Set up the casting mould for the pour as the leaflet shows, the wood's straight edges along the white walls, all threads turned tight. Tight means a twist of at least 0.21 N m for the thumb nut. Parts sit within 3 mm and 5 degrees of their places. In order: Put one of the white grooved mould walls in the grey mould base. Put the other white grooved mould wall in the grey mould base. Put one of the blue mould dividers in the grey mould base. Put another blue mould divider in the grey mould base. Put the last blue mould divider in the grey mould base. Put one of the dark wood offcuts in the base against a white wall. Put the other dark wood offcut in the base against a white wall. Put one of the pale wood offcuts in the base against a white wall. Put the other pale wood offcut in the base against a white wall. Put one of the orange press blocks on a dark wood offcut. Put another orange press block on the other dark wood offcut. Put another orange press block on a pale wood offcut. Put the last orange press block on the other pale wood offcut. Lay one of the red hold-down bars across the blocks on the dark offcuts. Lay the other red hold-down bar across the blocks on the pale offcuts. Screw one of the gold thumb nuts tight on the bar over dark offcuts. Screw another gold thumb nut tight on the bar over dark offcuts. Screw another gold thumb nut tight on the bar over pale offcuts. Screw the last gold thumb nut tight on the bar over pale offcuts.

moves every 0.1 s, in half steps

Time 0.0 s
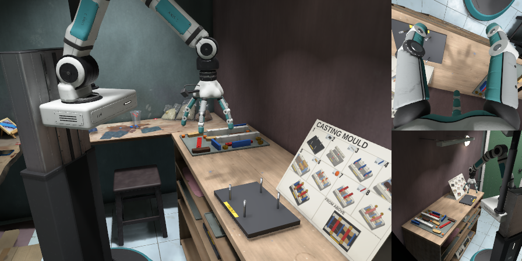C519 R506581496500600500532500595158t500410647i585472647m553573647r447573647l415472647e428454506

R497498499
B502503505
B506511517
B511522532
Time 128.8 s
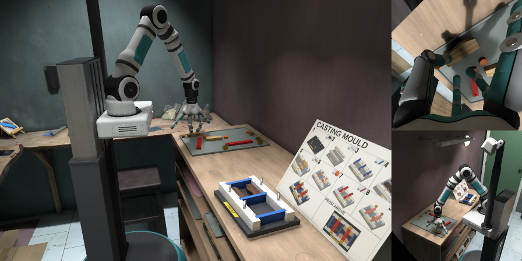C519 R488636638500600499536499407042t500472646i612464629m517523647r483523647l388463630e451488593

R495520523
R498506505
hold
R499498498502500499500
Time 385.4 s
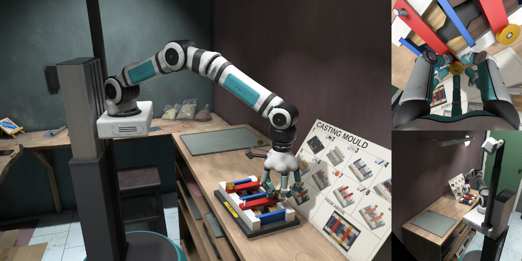C519 R560628452500600500593500537038t500473646i526492646m516522647r484522647l475492647e483523505

R496498501500394500500
R496498501498396501500
R498496501498396501500
R499496503500396500500
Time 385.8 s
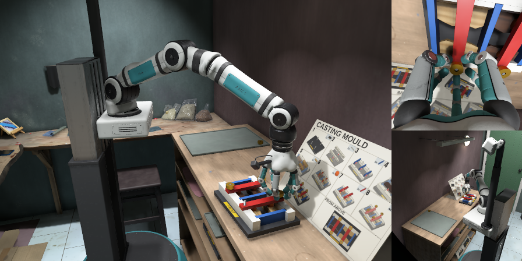C519 R560628452500600500538500592038t500473646i526492646m516522647r484522647l475492647e484523505

R499498503500396500500
R496498501500396500500
R496498501500394500500
R498498501499396498500m499499500r501499500l501500500
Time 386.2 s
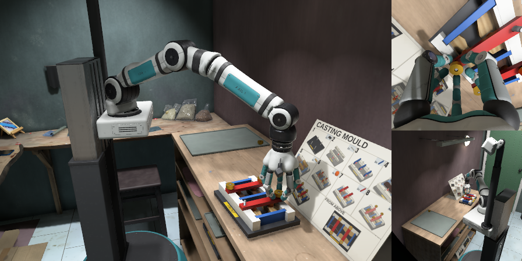C519 R560628452500600500460500592038t500473646i526492646m516522647r484522647l475492647e484523505

R499498503499422498500t500504500i497501500m497496500r503496500l504501500
R499496503500464500500t500505500i496501500m497495500r504495500l505501500
R498496501500490500500t500505500i496501500m496495500r504495500l505502500
Rt500505500i495501500m496495500r504495500l505502500
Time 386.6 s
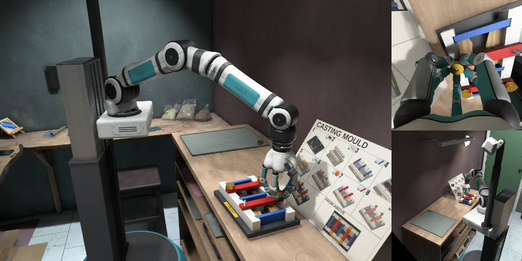C519 R560628452500600500438500578029t500477647i523493646m513518647r487517647l479493647e483523505

Rt500501500i496502500m498497499r504495499l505502500
Rt500499500i495502500m499499499r501499499l501500500
Rt500504498i497501498m496495497r504495497l505502497
R498500501500528500500t500509496i492503495m492490494r507490494l510503494
R499498503500572500500t500512494i487504492m489486491r511486491l516505491
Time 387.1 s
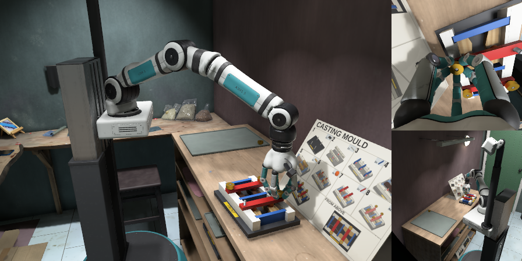C519 R560628452500600500445500583026t500479647i520493646m512516647r488516647l480494647e483523505

R499498503500598500500t500512494i486505492m489485490r511485490l517505491
R496498501500604500500m489486491
R496496501500604500500l516504492
R496496501500604500500i487506493m488487491r509486491
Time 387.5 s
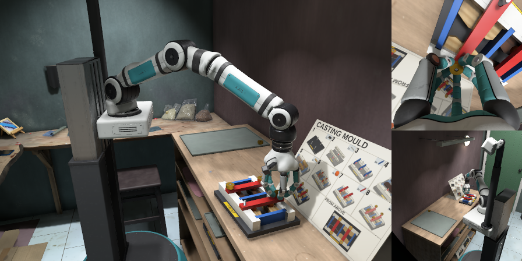C519 R560628452500600500508500600024t500479646i519493646m512515647r489516647l481495647e483523505

R496496501500606500500
R496496501500606500500
R496496501500604500500
R496496501500604500500t500511495r510485491l517503491
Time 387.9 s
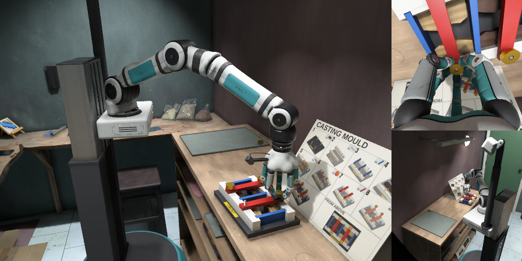C519 R560628452500600500583500556024t500479646i519493646m512516647r488516647l481494647e483523506

R496496501500606500500
R496496501502606499500
R497496503502604499500
R497496503500604500500
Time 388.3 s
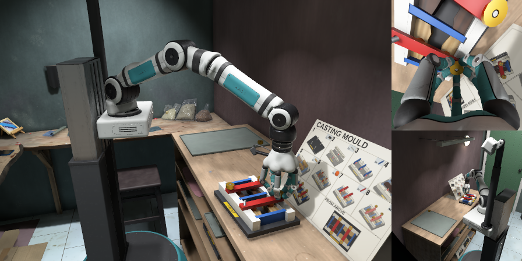C519 R560628452500600500598500479024t500479646i519494646m512516647r488516647l481494647e483523505

R497496503500606500500
R497496503502606499500
R497496503502604499500
R497496503500604500500
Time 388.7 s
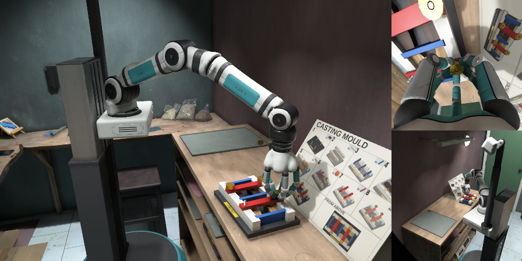C519 R560628452500600500553500415024t500479646i519494646m512516647r488515647l481494647e483523505

R497496503500604500500
R497496503500606500500
R497496503502606499500
R497496503501604497500m488487491r511486490
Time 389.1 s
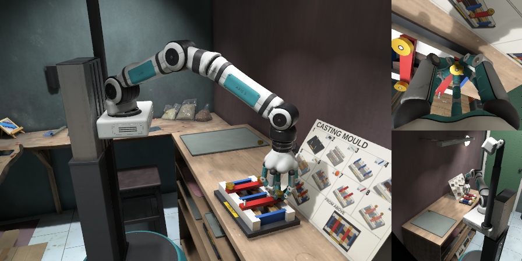C519 R560628452500600500476500403024t500479646i519494646m512516647r488515647l481494647e483523505

R497496503500604500500
R499496503500606500500
R499496503500606500500
R499496503499604498500
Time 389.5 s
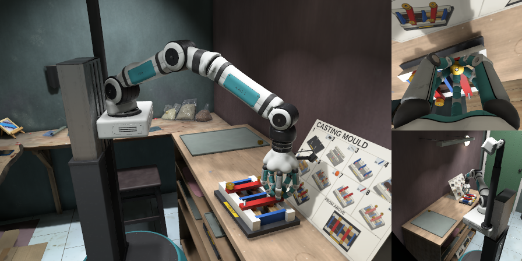C519 R560628452500600500414500450024t500479647i520494646m512516647r489515647l481494647e484523505

R499496503499604498500
R499496503500604500500
R499496503500598500500t500509496i489503495m491490494r508489494l512503494
R499496503500562500500t500503499i496501498m497497498r503496498l504501498
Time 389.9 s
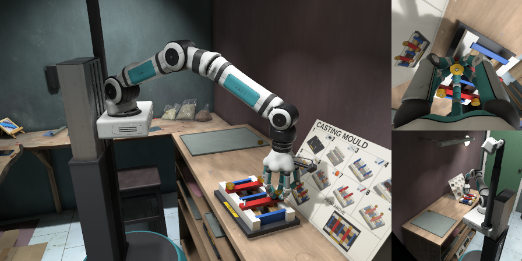C519 R560628452500600500403500524025t500479647i520493646m512516647r489515647l481494647e484523505

R498496501500524500500t500499500i501500500m500501500r500501500l499500500
R498496501
Rt500499500i501500500m500500499r499500500l500499500
Rm500501499r499500499l500499499
Rt500497499i503499499m501502499r498502499l498498499
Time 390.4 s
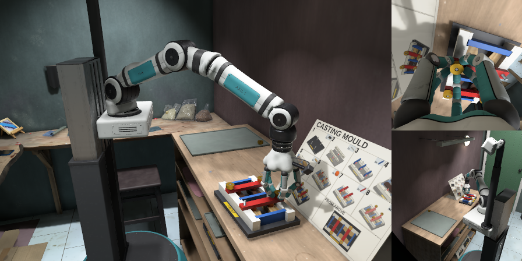C519 R560628452500600500406500534029t500477647i521493647m513518647r487517647l479493647e484523505

Rt500495500i505499500m504506500r496506499l494497500
R499498503500480500500t500496500m503504500r497505500l495498500
R497498503500438500500i502500500r498503500
R496498501500406500500l499500500
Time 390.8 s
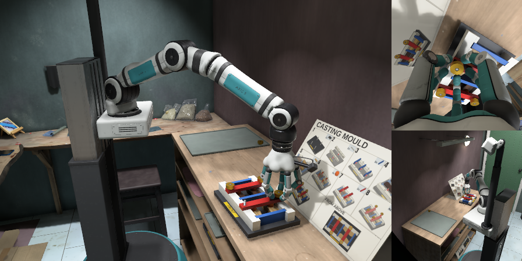C519 R560628452500600500400500504039t500473647i525492646m516522647r484522647l474491647e484523506

R498496501499396498500
R498498501500396500500
R498498501500396500500
R499498503500396500500
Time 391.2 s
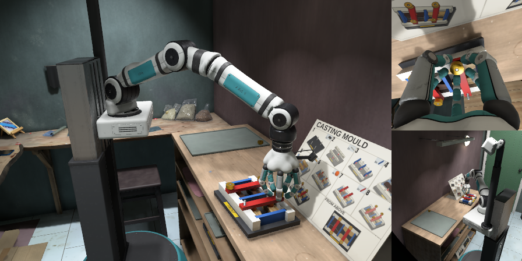C519 R560628452500600500421500439039t500473647i525492646m516522647r484522647l474491647e484523505

R497496503500396500500
R496496501500394500500
R498498501500394500500
R498498501500396500500
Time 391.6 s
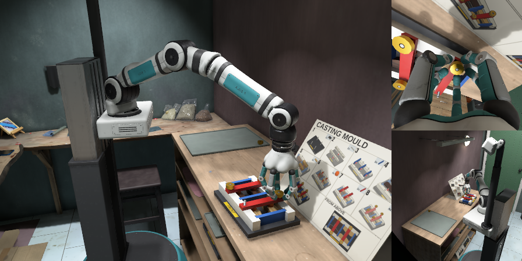C519 R560628452500600500489500401039t500473647i525492646m516522647r484522647l474491647e483523505

R499498503500396500500
R498498501499396498500
R498498501499396498500
R496496501498396501500
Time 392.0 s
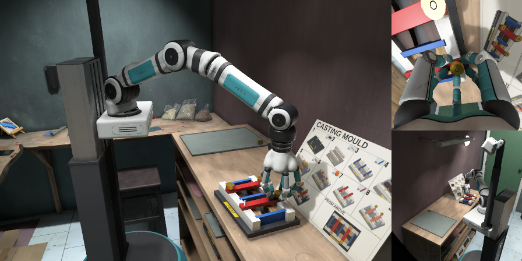C519 R560628452500600500571500429039t500473647i525492646m516522647r484522647l474491647e483523505

R499496503498394501500
R499498503500394500500
R498498501500396500500
R498498501498396501500
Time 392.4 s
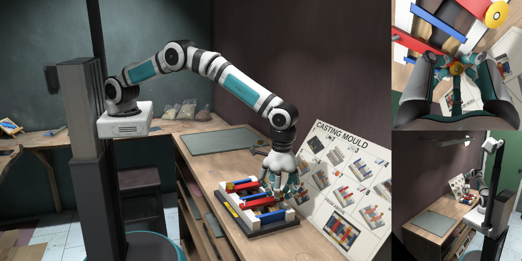C519 R560628452500600500600500502039t500473647i525492646m516522647r484522647l474491647e483523505

R499496503498396501500
R497496503500396500500
R496498501500396500500
R498498501500394500500
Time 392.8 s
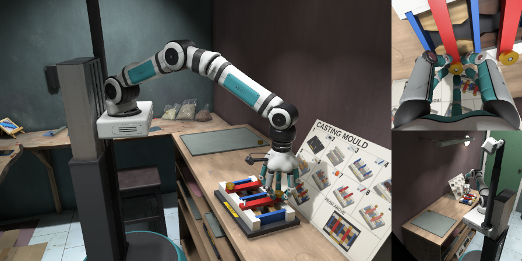C519 R560628452500600500569500573039t500473647i525492646m516522647r484522647l474491647e483523505

R499498503500394500500
R499498503500396500500
R498498501498396501500
R498496501497396499500
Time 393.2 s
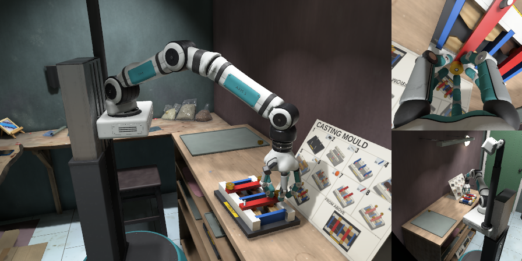C519 R560628452500600500495500600039t500473647i525492646m516522647r484522647l474491647e484524505

R496496501499396498500
R496498501500398500500t500502500m499499500r501499500l501501500
R498498501500430500500t500505500i497501501m497496500r503496500l504502500
R499498503500470500500t500506500i496501501l505502500
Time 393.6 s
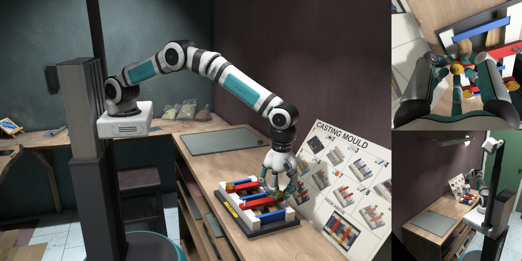C519 R560628452500600500439500579034t500476647i524492647m515520647r486520647l476492647e483523505

Rt500506500i496501500m496495500r503495500l505502500
Rt500506500i494502500m496495500r503495500l505502500
Rt500500499i494502500m496495500r503495500l505501500
Rt500500499m499499500r501499500l501500500
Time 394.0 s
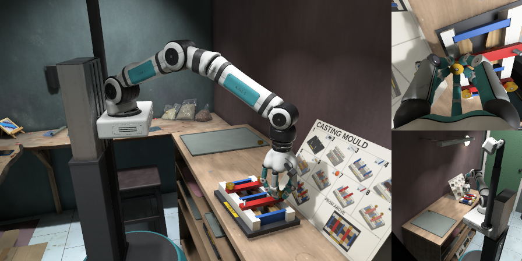C519 R560628452500600500438500578027t500478648i520493648m512517648r488517648l480494648e483523505

R499498503500502500500t500510495i490503494m493490494r507491494l510503494
R498498501500534500500t500519491i480507486m487482486r513482486l521507486
R498498501500574500500t500525486i471510478m481474478r519474478l531510478
R498496501500596500500l530508480
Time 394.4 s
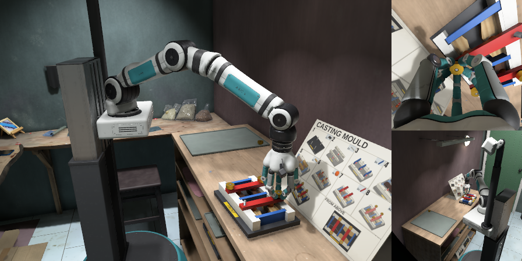C519 R560628452500600500470500596023t500480647i518493646m511516647r489516646l481496646e484523505

R499496503500600500500r517475479l530506480
R497496503500600500500
R497496503499600498500i472511480
R496496501500600500500
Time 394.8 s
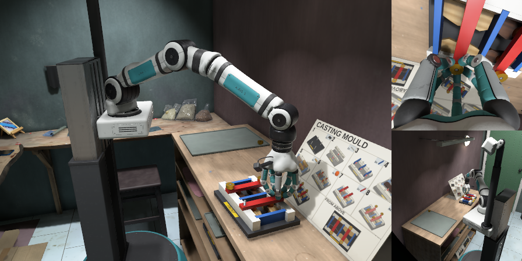C519 R560628452500600500545500589023t500480647i518493646m511516647r489516646l481495646e483523506

R496494501500598500500
R496494501500598500500
R497496503500600500500
R497494503502600499500
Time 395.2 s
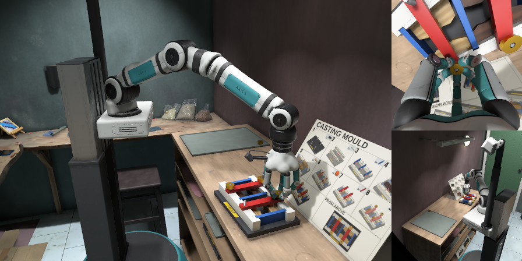C519 R560628452500600500590500543023t500480647i518493646m511516647r489516646l481495646e484523506

R497494503502600499500i473512480r516474480l530505481
R496494501500600500500
R497494503500600500500
R497494503500600500500
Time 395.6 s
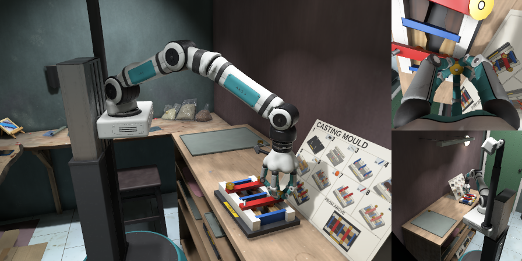C519 R560628452500600500592500460023t500480646i518494646m510516647r489515647l481495646e484523505

R497494503500600500500m483473479r517474479l530505480
R497494503500600500500
R497494503499598498500
R497494503499582498500
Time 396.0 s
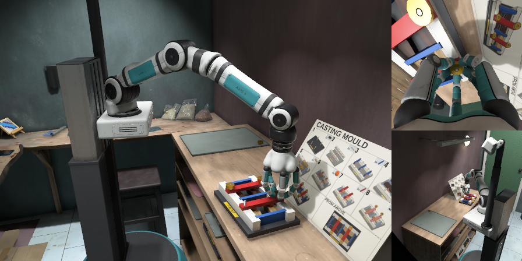C519 R560628452500600500548500412023t500480647i519494646m511516647r489515646l481495646e484523506

R497494503502564499500
R497494503502556499500
R497494503500552500500
R497494503500540500500
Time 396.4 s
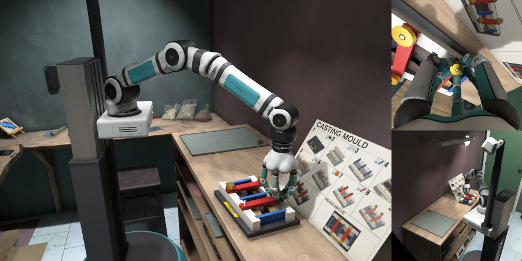C519 R560628452500600500501500400023t500481646i519493646m512516647r490516646l481496646e484523505

R497494503500526500500
R497494503500520500500m482474478r515473479l530503480
R499494503499518498500
R499494503499516498500
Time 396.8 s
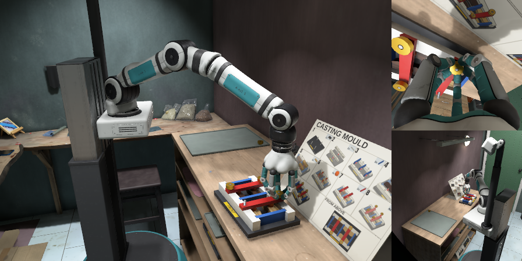C519 R560628452500600500486500401023t500480647i519493646m512515647r490516646l481496646e483523505

R499494503500516500500t500522487i473514479m481475478r514473479l530501480
R499494503500518500500
R499498503499494498500
hold
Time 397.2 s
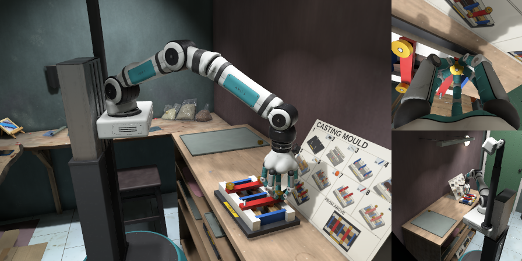C519 R560628452501600500484500401023t500480647i519493646m512516647r490516646l482495646e483523505

R499496503500496500500
hold
hold
R497494503500488500500t500514493i482509489m488483488r509482489l519502489
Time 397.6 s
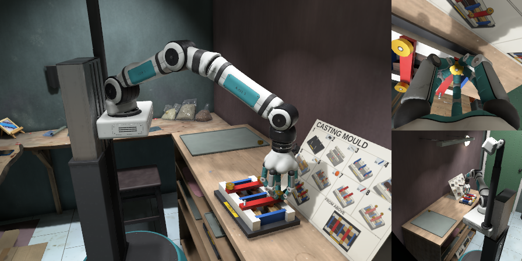C519 R560628452500600500485500401023t500480647i519494646m511516647r489515646l481495646e483523505

R497492503500476500500t500502499i497502499m498497499r502497499l504500499
R497492503500482500500t500499500i500499500m501500500r500501500l499500500
R497492503i500499500
Rt500500499i500499499m501499499r501500499l500500499
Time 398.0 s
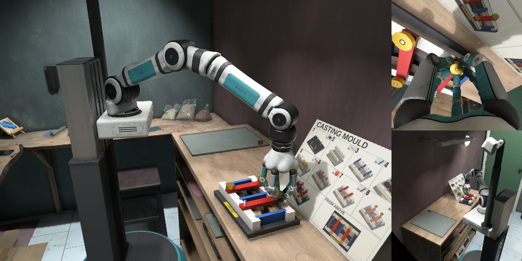C519 R560628452500600500496500400028t500478647i521493647m512518648r488518647l480494647e483523505

Rt500499499i500499499m500499499r500500499l500500499
Rt500496500i503498499m502501499r499502499l497499500
Rt500494500i506498500m504504499r496505499l494498500
Rt500496500i505499500m504504498l495498500
Ri502500500m502503500r498503500
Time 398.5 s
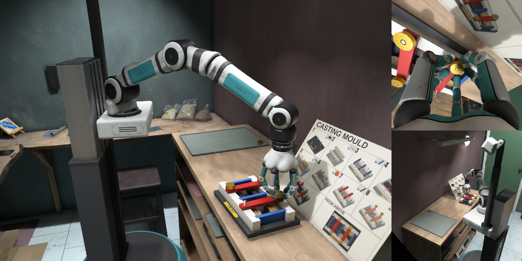C519 R560627452500600500496500400037t500473647i525491646m516521646r485521646l475493646e483523506

R498486501m500501500
R499458503
R499438522i501500500r499500500l500499500
R503444567500498500500
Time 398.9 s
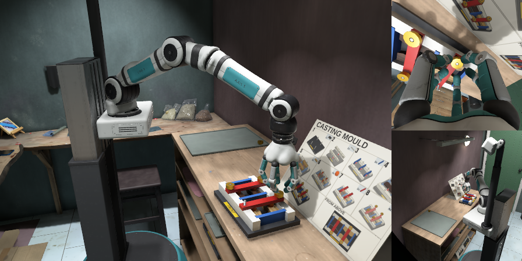C519 R560620454500600500496500400039t500473647i526492646m516522646r484522646l474492646e482518507

R508462605500486500500
R512478623498464501500
R511490626500446500500
R511496626500434500500
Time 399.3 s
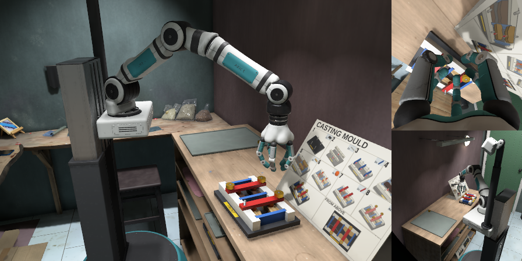C519 R563615479500600499520499402039t500473647i527492646m516522646r484522646l474491646e481507520

R511498626500428500500
R511500626501422502500
R511502626501416502500
R512506623502412499500
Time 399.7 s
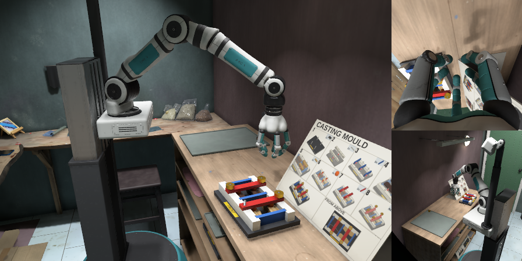C519 R566615506500600499572499431039t500473647i527492646m516522646r484522646l474491646e482501532

R512506623502408499500
R510508624501406502500
R511510626500406500500
R510514624500406500500
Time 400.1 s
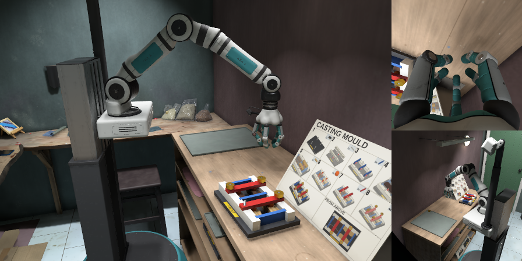C519 R569617530500600499599500486039t500473647i527492646m516522646r484522646l474491646e483501544

R510514622500406500500
R512514623503406501500
R512516623503408501500
R511520621500412500500
